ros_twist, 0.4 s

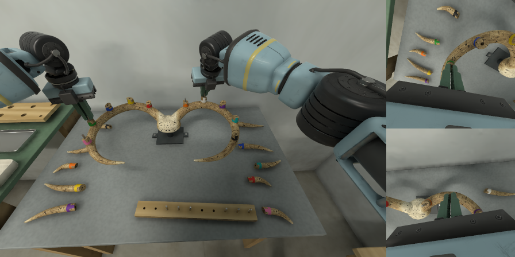R 734 -45 196, 40 9 -91, 20 -98 -1, 5. L 595 353 196, 0 0 -100, 30 -95 0, 4. Base. Head 0 46. Camera 200 0 537, 70 0 -72, 0 -100 0

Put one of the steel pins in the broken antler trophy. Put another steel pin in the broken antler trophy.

right_twist: {linear: {x: 0.000, y: 0.000, z: 0.000}, angular: {x: 0.00, y: 0.00, z: 0.00}}
right_gripper: {position: 0.020}
left_twist: {linear: {x: 0.000, y: 0.000, z: -0.001}, angular: {x: 0.00, y: 0.00, z: 0.00}}
left_gripper: {position: 0.020}
cmd_vel: {linear: {x: 0.000, y: 0.000}, angular: {z: 0.000}}
head: {pan: 0.00, tilt: 0.00}
